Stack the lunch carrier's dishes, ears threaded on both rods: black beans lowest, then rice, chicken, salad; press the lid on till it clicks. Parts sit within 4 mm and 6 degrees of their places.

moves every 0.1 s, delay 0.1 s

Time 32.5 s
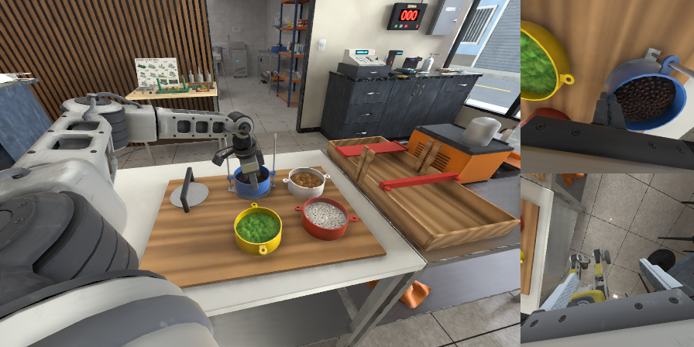C535 R593525233500600500572500431110e586483162 L495604377518598504481499598004e427534335 E544535

L500504500500500500527e502497501
hold
hold
hold
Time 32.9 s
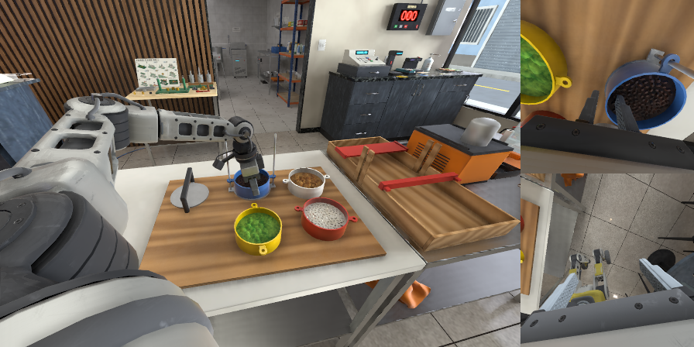C535 R593525233500600500572500431110e587483163 L495606377518598504481499598031e428533335 E544535

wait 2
L500501500
L500500500
L500494500
L502487501500501501500
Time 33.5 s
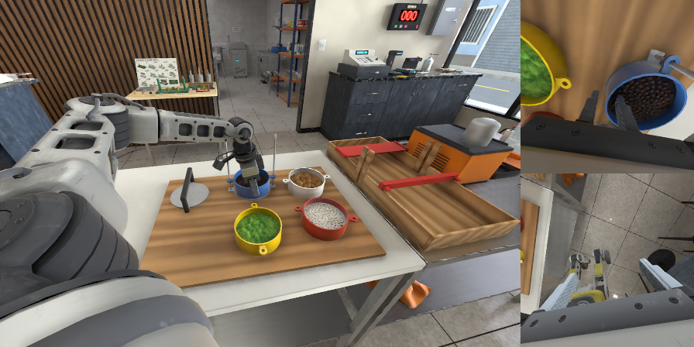C535 R593525233500600500572500431110e587483163 L495606377518598504481499598031e428533335 E544535

L509478501500503503500
L518470501499506505500
L528470496499507506500
L536475490499507506500
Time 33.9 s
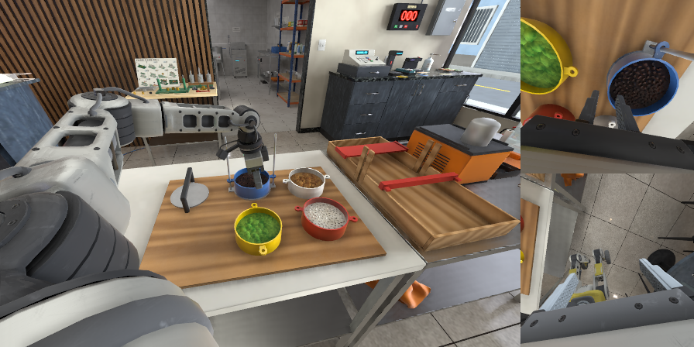C535 R593525233500600500572500431110e587483163 L499597378514599503486499599031e432531337 E544535

L538485480499506507500
L538493472500506507500e536489508
L535500466500507506500e532489505
L532504464500507505500
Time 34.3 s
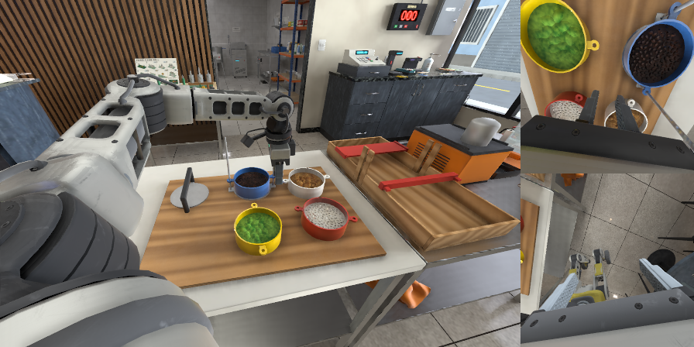C535 R593525233500600500572500430110e587483163 L515590370504600501496499600031e446526341 E544535

L530507462500507506500
L530508462500506506500
L529508463500506506500
L527507464500507506500
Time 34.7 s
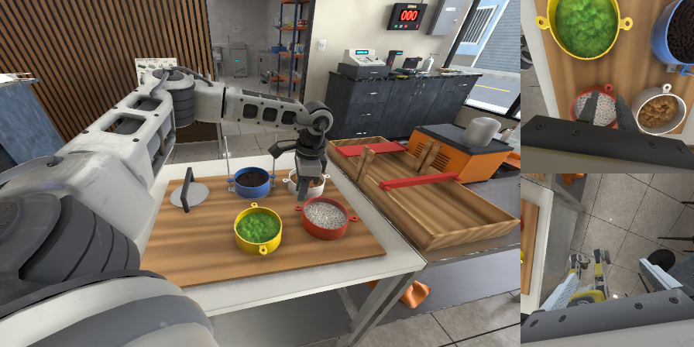C535 R593525233500600500572500431110e586483163 L529592353495600501506499600031e461524343 E544535

L525505468500507506500
L522502474500507506500
L518502481501507505500
L514503487501506505500
